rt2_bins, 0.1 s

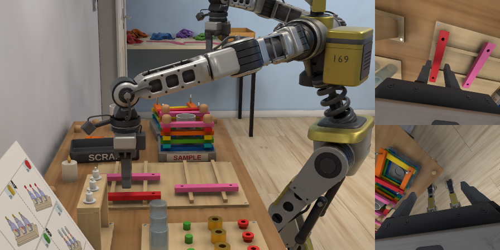R 403 -30 243, 0 0 -100, 0 -100 0, 110. L 250 730 57, 0 0 -100, 56 -83 0, 32. Base. Camera -416 1614 509, 48 -83 -28, -87 -50 1

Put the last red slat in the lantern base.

0 128 128 128 128 128 128 0 128 128 128 128 128 128 181 128 128 128
